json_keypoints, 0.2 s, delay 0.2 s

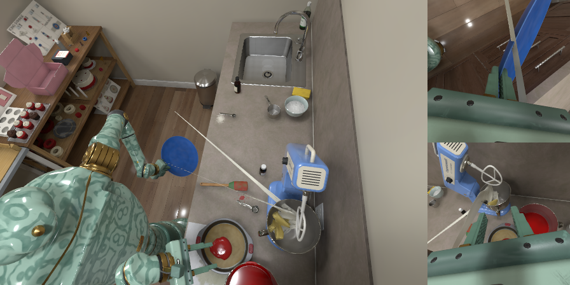R 461 14 1408, 75 34 -57, 41 -91 0, 46. L 49 419 908, 22 42 -88, 53 71 47, 4. Base. Camera 557 25 2130, -19 43 -88, 98 19 -12
{"right": {"points": [370.5, -26.4, 1476.5, 447.3, 44.0, 1408.4, 474.2, -16.1, 1408.4]}, "left": {"points": [23.2, 368.5, 1013.9, 55.5, 427.9, 913.9, 42.7, 410.8, 902.6]}, "base": [0.0, 0.0, 0.000]}

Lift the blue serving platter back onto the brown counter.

{"right": {"points": [370.4, -27.1, 1476.5, 447.2, 43.3, 1408.6, 474.1, -16.8, 1408.5]}, "left": {"points": [18.2, 345.1, 1033.2, 52.9, 429.4, 954.6, 46.2, 416.8, 940.6]}}
